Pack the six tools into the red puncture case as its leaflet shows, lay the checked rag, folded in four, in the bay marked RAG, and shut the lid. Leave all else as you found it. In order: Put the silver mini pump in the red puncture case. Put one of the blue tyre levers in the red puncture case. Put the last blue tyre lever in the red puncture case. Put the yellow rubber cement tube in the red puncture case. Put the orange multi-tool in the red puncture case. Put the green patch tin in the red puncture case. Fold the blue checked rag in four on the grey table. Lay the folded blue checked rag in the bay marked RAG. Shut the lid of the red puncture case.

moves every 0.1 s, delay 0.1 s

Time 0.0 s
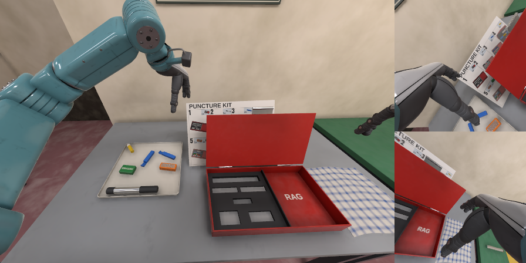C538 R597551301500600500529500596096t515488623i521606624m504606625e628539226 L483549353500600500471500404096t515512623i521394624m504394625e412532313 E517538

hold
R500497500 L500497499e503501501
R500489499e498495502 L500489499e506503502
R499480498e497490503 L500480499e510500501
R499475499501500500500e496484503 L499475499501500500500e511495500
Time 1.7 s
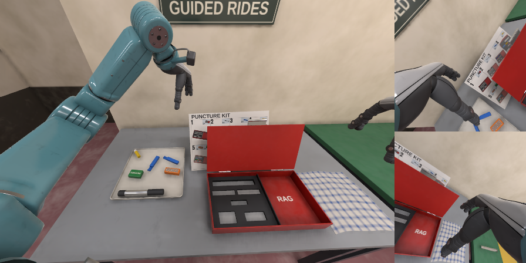C538 R599552308500600500529500596096t515488623i521606624m504606625e627543234 L485549359500600500470500404096t515512623i521394624m504394625e424546319 E517538

R472528505501499499500t500510501i500489501m500488500 L485531495506501498500e465518488
R468534506502499499500t500513500i500488500m500488500 L481537493507502497500
R472541508505499499500t500512500i500489500m500488500 L480541492507503497500
R482546511507498499500t500512500i500489500m500488500 L480542492508503498500
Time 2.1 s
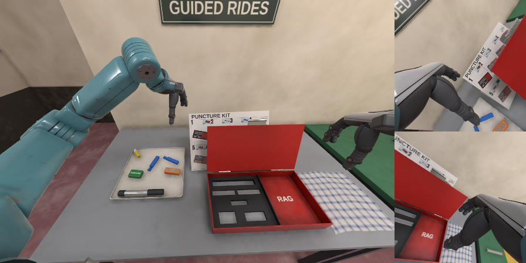C538 R587565310501600503528497596075t515502624i521592626m504592625e626547236 L479563357503599510468510406096t515512623i521394624m504394625e410553314 E517538

R496549513508497498500t500513500i500489500m500488500 L480543492508502497500e462526471
R508550515510497497500t500512500i500489500m500488500 L480543492508502497500
R513549516512497497500t500506500i500493500m500493500 L480542492508502497500
R514547515512497497500t500506499i500495499m500498499 L481540493508502497500
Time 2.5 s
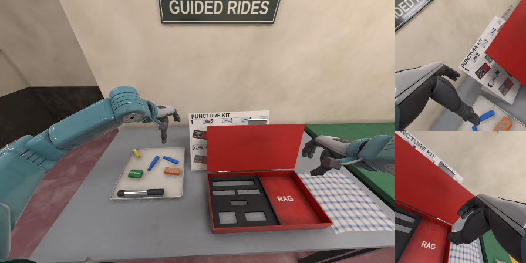C538 R586585316504599516524483596046t515516624i521578626m504577625e626557232 L470581354508597522466523409096t515512623i521394624m504394625e394563302 E517538

R513543514510497498500t500499500i500498500m500498500 L483536493506502498500
R511537512509497498500t500503500i500497500m500497500 L486530494505502498500
R509529509507498498500t500507499i500494499 L489524496504502498500
R506522506505499499500t501521495i500486497m500493498 L492518497503501499500
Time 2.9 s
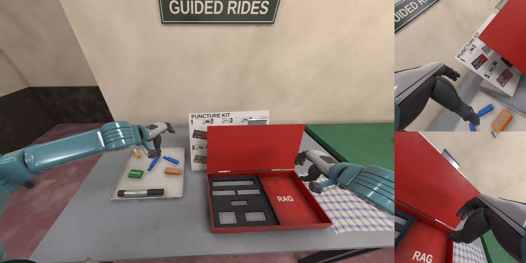C538 R591603322506595530519469593040t515519624i521574625m504574625e626565225 L464596351512595530464532413096t515512623i521394624m504394625e382565289 E517538

R503511504t500501500i500499500m500499500 L495509498
R501504502501500500500t500494501i500505501
L499500501500500500500
hold
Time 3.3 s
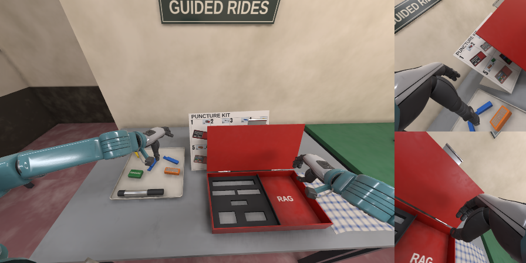C538 R592607324507594533518466592033t515524624i521571625m504572625e625568224 L462599351513594532464534413096t515512623i521394624m504394625e379564285 E517538

L500500500
hold
Li499500500m500507500
Li497500500m500533494
Li495500500m501555473
Li495500500m502551457
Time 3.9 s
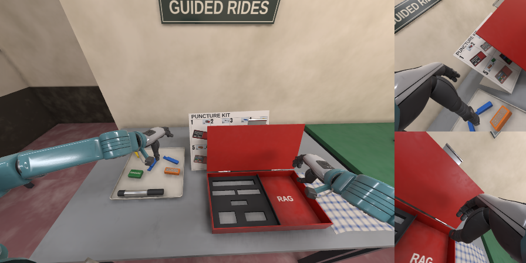C538 R592607324507594533519466592037t515521624i521573625m504572625e625568224 L462599351513594532464534413092t515512623i519394624m504416623e379564285 E517538

Lm501528461
hold
Lm501503491
Lm501501494
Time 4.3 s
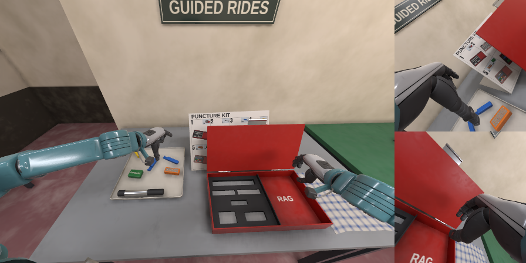C538 R592607324507594534519466592037t515521624i521573625m504572625e625568224 L462599351513594532464534413072t515512623i515395624m506456580e379564286 E517538

hold
hold
hold
E501500
E514504
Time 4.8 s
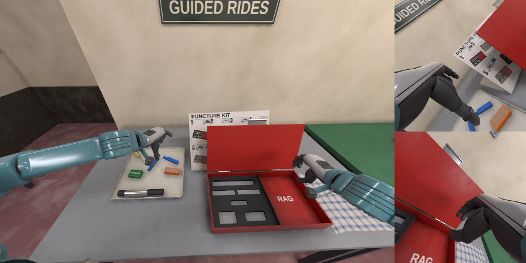C538 R592607324507594533519466592037t515521624i521573625m504572625e625568224 L462599351513594532464534413072t515512623i515395624m507457574e379564286 E517538

E541512
E575521
E603529
E616532
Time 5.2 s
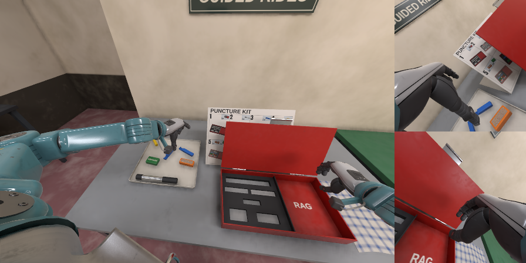C541 R610605303513594531537466587037t515521624i521573625m504572625e622566199 L487598356519594529447534422072t515512623i515395624m507457574e393563309 E529541

E609531
E584524
E550514
hold
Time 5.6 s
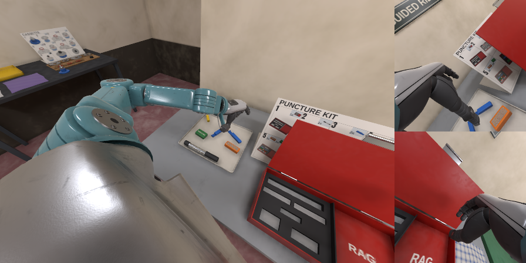C549 R632603247526594522571466561037t515521624i521573625m504572625e596564148 L545595348530594517418534454072t515512623i515395624m507457574e440560348 E555548

hold
hold
hold
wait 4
B496501493
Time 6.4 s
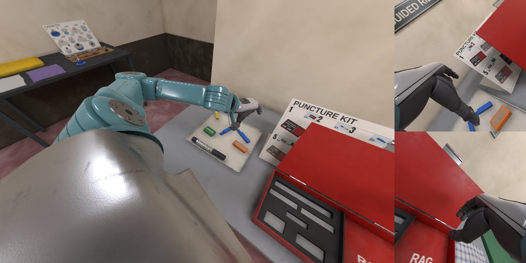C549 R632603243527594521573466559037t515521624i521573625m504572625e593563145 L549595347530594516417534457072t515512623i515395624m507457574e443560350 E557549

B489503478
R499499499 B480506460
B473508447
B469510440
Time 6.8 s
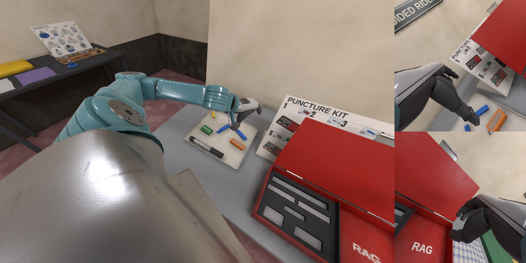C549 R632603243526594521573466559037t515521624i521573625m504573625e593563145 L549595347530594516417534457072t515512623i515395624m507457574e443560349 E557549

B469510439
B472509444
B477507454
B485505470
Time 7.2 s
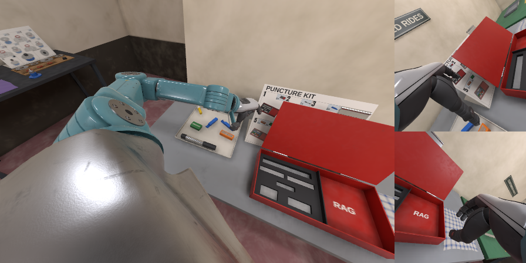C549 R632602243527594522573466559037t515521624i521573625m504573625e591563143 L549595347530594517417534457072t515512623i515395624m507457574e445560350 E557549

B494502487
B498503489
B495506476
B491511458
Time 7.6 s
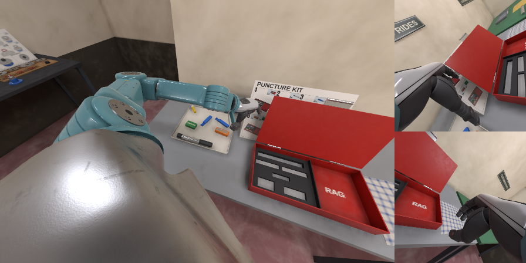C549 R632603243527594522573466559037t515521624i521573625m504573625e593563145 L549595347530594516417534457072t515512623i515395624m507457574e443560350 E557549

L498499499 B487515444
B485517438
R500500500 B486517438
B488515445
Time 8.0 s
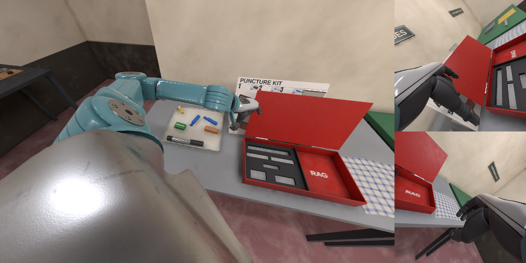C549 R632603243527594522573466559037t515521624i521573625m504573625e593563145 L549595347530594516417534457072t515512623i515395624m507457574e443560350 E557549

B490511457
B494506474
B498503488
B499507487
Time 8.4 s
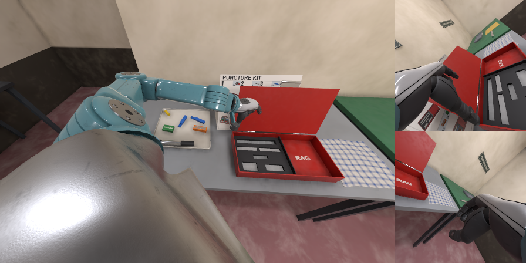C549 R632602243527594522573466559037t515521624i521573625m504573625e593563145 L549595347530594517417534457072t515512623i515395624m507457574e444560350 E557549

B497515473
B495523456
B494530444
B494533438
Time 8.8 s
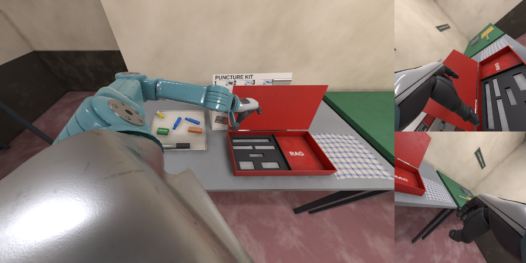C549 R632602243527594522573466559037t515521624i521573625m504573625e593563145 L549595347530594517417534457072t515512623i515395624m507457574e443560350 E557549

B494532438
B495529445
B496522458
B497513474
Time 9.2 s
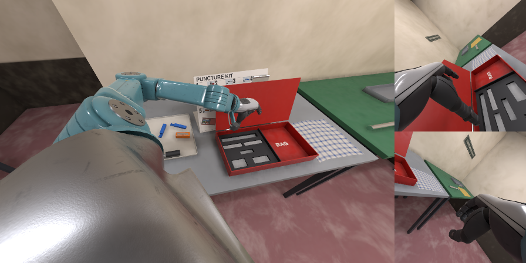C549 R632602243527594522573466559037t515521624i521573625m504573625e593563145 L549595347530594516417534457072t515512623i515395624m507457574e444560350 E557549

hold
hold
hold
hold
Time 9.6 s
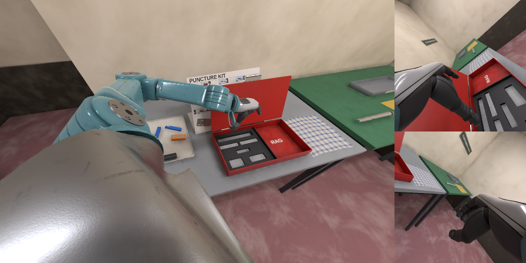C549 R632602243527594522573466559037t515521624i521573625m504573625e593563145 L549595347530594516417534457072t515512623i515395624m507457574e443560350 E557549

hold
hold
hold
hold
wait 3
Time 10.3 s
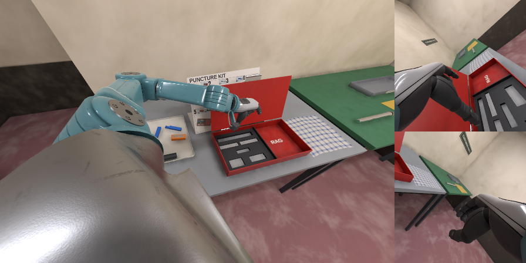C549 R632602243527594521573466559037t515521624i521573625m504573625e593563145 L549595347530594516417534457072t515512623i515395624m507457574e443560350 E557549

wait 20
L491502498500504501500t500497501i500508502
L482505497501509501500t500492502i500514502
L472507495501513501500t500489501i500516501
L467509494501516502500t500488501i500512500
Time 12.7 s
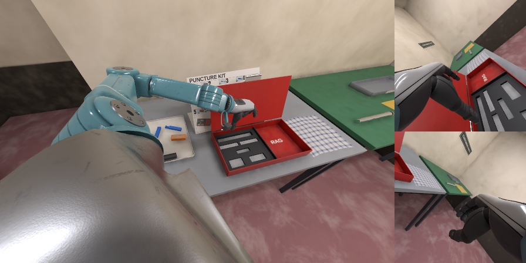C549 R632602243527594522573466559037t515521624i521573625m504573625e593563145 L544596346531594515413534464061t515507624i515405626m507457574e439556349 E557549

L464510494502518503500t500490500i500510500
L463510493502519502500t500490500i500512500
L462509493502519502500t500490500i500512500
L462509493502518502500t500490500i500511500
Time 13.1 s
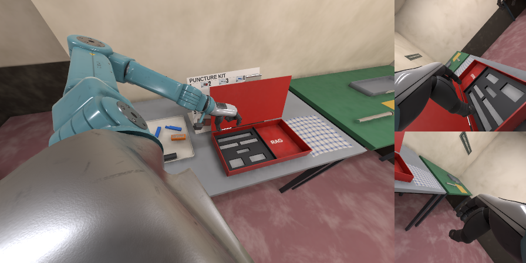C549 R632602243527594522573466559037t515521624i521573625m504573625e593563145 L528600343531595510406532489040t515494625i515420626m507457574e426536345 E557549

L462510493502518502500t500491500i500505500
L462510493502518502500t500491500i500503500
L462510493502518502500t500491500
L463510492502519501500t500495499i501509498m500499499
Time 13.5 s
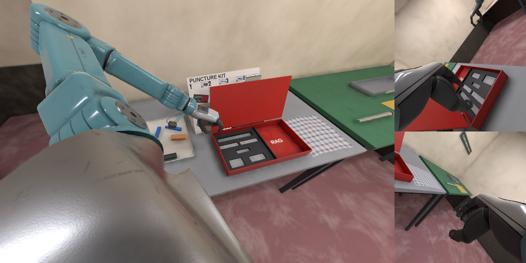C549 R632602243527594522573466559037t515521624i521573625m504573625e593563145 L512604340530595505406529516025t515483625i515428626m507457574e419523339 E557549

L463510493502519501500t500499500i500501500m500499500
L462510493502518501500t500498500
L462511493503518501500
L463510493503519501500
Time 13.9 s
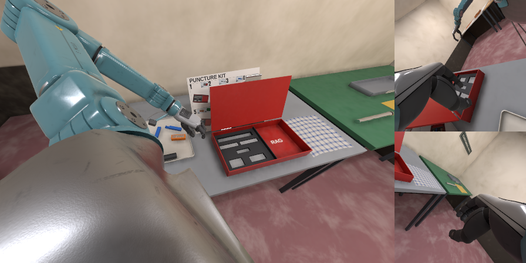C549 R632602243527594522573466559037t515521624i521573625m504573625e593563145 L496609337530595501413527542021t516479625i515430625m507456574e417517335 E557549

L463510493503519501500
L463510493502518500500
L463510493502518500500
L463510493503518500500
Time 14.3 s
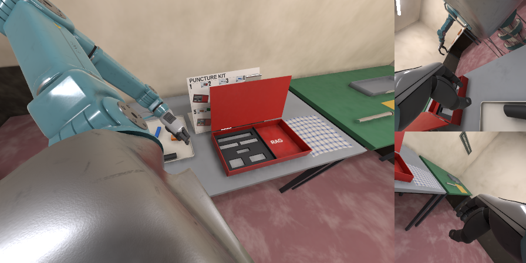C549 R632602243527594522573466559037t515521624i521573625m504573625e593563145 L480613333530595496428525565020t516477625i515429626m507456574e417514333 E557549

L464510493503518500500
L464510494503519500500
L463511494503519499500
L463512493502518499500
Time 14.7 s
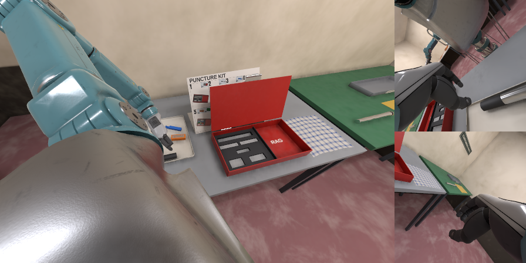C549 R632602243527594522573466559037t515521624i521573625m504573625e593563145 L464617330530595493449522583020t516477625i515429626m507456574e417514333 E557549

L465513493502517499500
L468514494502516499500
L478519496502511500500
L488523498501506500500
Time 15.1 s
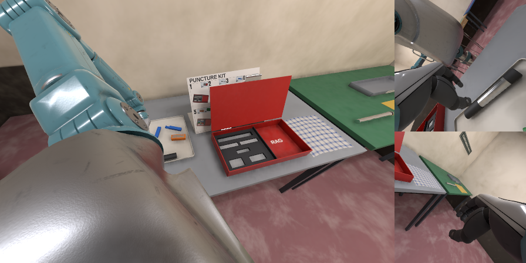C549 R632602243527594522573466559037t515521624i521573625m504573625e593563145 L449623327530595489471520594020t516477625i515429626m507456574e417516335 E557549

L495521500
L499515500
L501508500
hold
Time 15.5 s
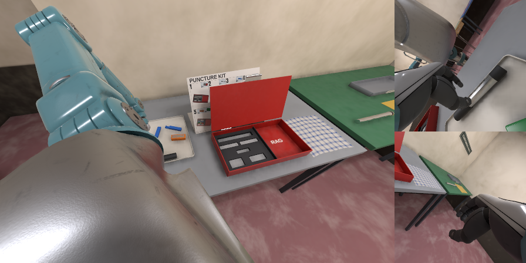C549 R632602243527594521573466559037t515521624i521573625m504573625e593563145 L447631327529595488475520595020t516477625i515429626m507456574e418523338 E557549

L500500500
hold
hold
L500489500
L499478501500500501500
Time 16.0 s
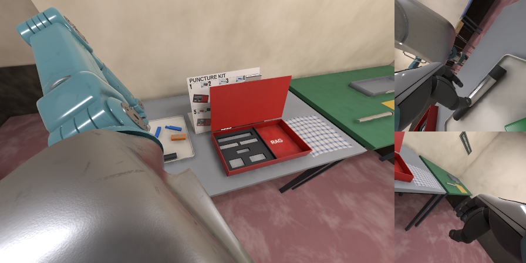C549 R632602243527594521573466559037t515521624i521573625m504573625e593563145 L447631327529595488474520595020t516477625i515429626m507456574e418523338 E557549

L490477505499496504500
L481482509497492507500
L475489513496489509500
L471496514496487510500
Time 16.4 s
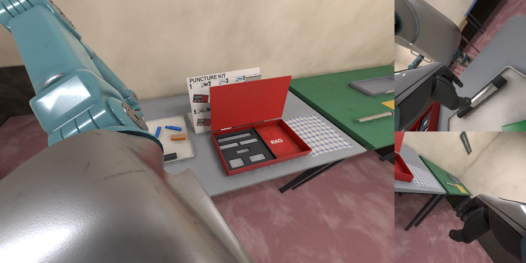C549 R632602243527594522573466559037t515521624i521573625m504573625e593563145 L442622330523597488466520592020t516477625i515429626m507456574e418516335 E557549

L470500514495486510500e498504500
L470500515494487509500
L470500516494487509500
L469500515494487510500
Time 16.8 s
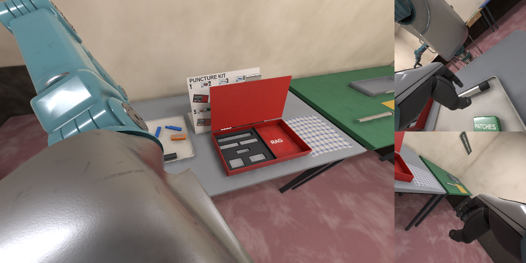C549 R632602243527594522573466559037t515521624i521573625m504573625e593563145 L427621337511598483443520580020t516477625i515429626m507456574e418518335 E557549

L469501515493487509500
L470501515492487508500
L471503515492487508500
L474506513493489507500
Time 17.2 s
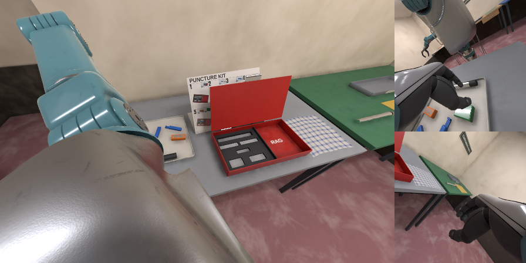C549 R632602243527594522573466559037t515521624i521573625m504573625e593563145 L413622343503596473426521564020t516477625i515429626m507456574e419526339 E557549

L483515509496493505500
L492522504498497502500
L497521501
L499515500500500501500
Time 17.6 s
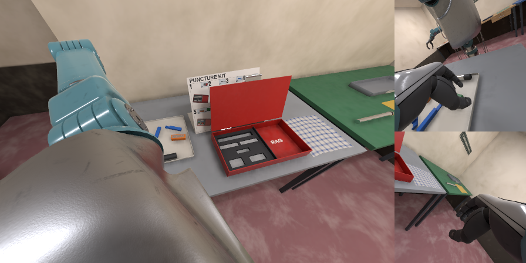C549 R632602243527594522573466559037t515521624i521573625m504573625e593563145 L409628345501595468421521558020t516477625i515429626m507456574e420536341 E557549

L500508500
hold
hold
hold
hold
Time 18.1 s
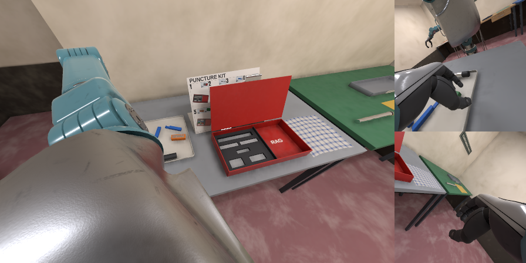C549 R632602243527594521573466559037t515521624i521573625m504573625e593563145 L409631345501595468421520558020t516477625i515429626m507456574e421540342 E557549

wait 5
L500488500
L502477499500501500500
L513476494500506500500
L525483488500512500500
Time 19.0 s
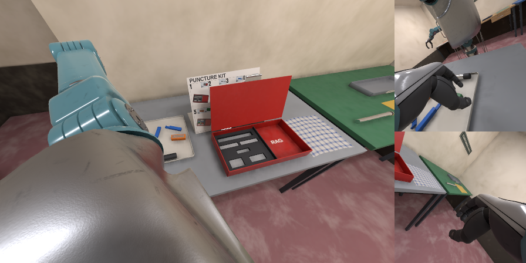C549 R632602243527594521573466559037t515521624i521573625m504573625e593563145 L409626345500595469421520559020t516477625i515429626m507456574e420535341 E557549

L534491486500516500500
L537496484500518500500
L538499483500518499500
L538500483500518499500
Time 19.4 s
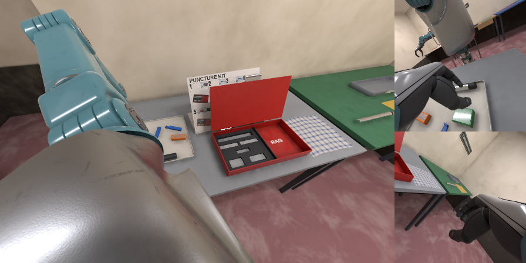C549 R632602243527594521573466559037t515521624i521573625m504573625e593563145 L422622339493595470436519574020t516477625i515429626m507456574e420522339 E557549

L538500483500518500500
L538500483499518500500e502502502
L536502484499517500500
L533505485500516499500
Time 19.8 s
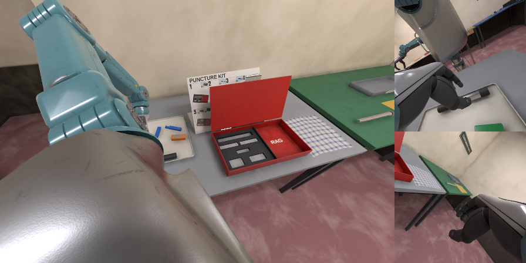C549 R632602243527594521573466559037t515521624i521573625m504573625e593563145 L438622332485595473458519589020t516477625i515429626m507456574e421520339 E557549

L523513489500511499500
L512521494499505500500
L504521498
L501516500500500500500
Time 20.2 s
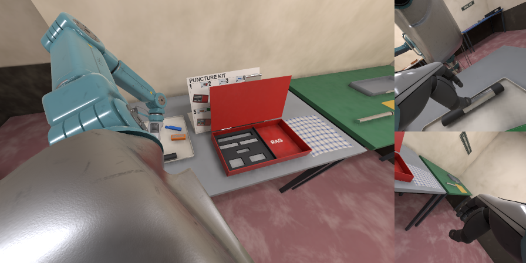C549 R632602243527594521573466559037t515521624i521573625m504573625e593563145 L448627327481595475474520595020t516477625i515429626m507456574e423528342 E557549

L500508500
hold
hold
L499500500
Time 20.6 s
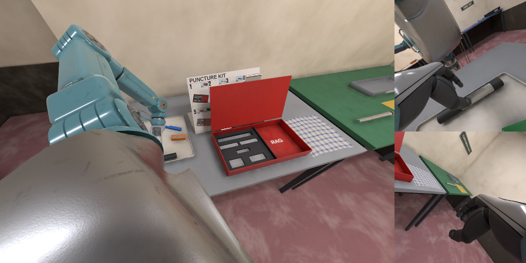C549 R632602243527594522573466559037t515521624i521573625m504573625e593563145 L448631327481595475474520595020t516477625i515429626m507456574e424532343 E557549

hold
hold
hold
L500507501
L500514502
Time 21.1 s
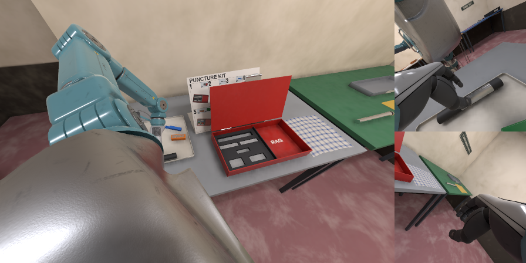C549 R632602243527594521573466559037t515521624i521573625m504573625e593563145 L448631327481595475474520595020t516477625i515429626m507456574e424533343 E557549

L500516502
L500514501
L500511500
L500508501
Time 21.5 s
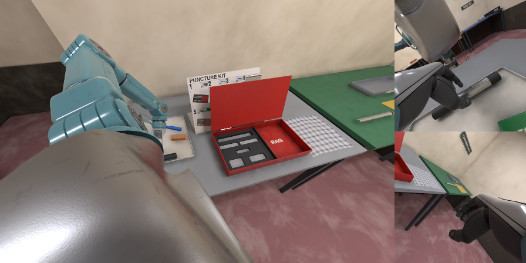C549 R632602243527594521573466559037t515521624i521573625m504573625e593563145 L448637328481595475474520594020t516477625i515429626m507456574e424537344 E557549

L500505501
L500502500
hold
hold
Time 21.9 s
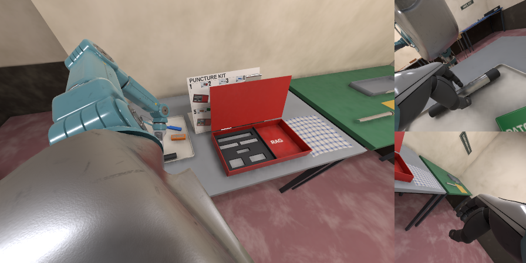C549 R632602243527594521573466559037t515521624i521573625m504573625e593563145 L448639328481595475474520595020t516477625i515429626m507456574e425539344 E557549

hold
Lt500494500i500506500
hold
Lt500494500i500506500
Lt500494500i500501500
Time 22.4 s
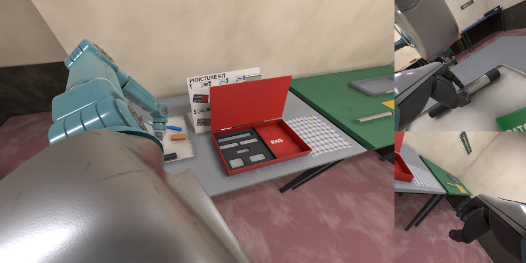C549 R632602243527594522573466559037t515521624i521573625m504573625e593563145 L448639328481595475474520595012t516472625i515434626m507456574e425539344 E557549

Lt500499499i500503499
Lt500492497i501510497m500500499
Lt501485495i503518494m500500497
Lt501479493i503521493
L500494500m500500497
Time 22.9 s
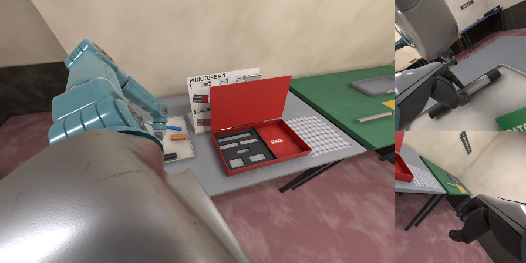C549 R632602243527594521573466559037t515521624i521573625m504573625e593563145 L448639328481595475474520595010t516471624i516436625m507456572e425539344 E557549

L500482500m500500497
L503470497500502500500t502480493m500500497
L509462493500506500500m500500497
L517465488499511500500
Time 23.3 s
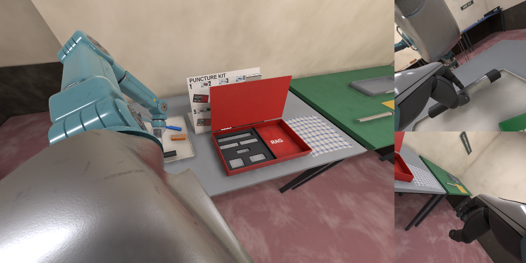C549 R632602243527594521573466559037t515521624i521573625m504573625e593563145 L449630327481595476476519595009t515470624i515437625m507456569e424530343 E557549

L525475483499515500500m500500497
L530484479499518500500
L532489478499519500500m500500497
L531491478499519500500
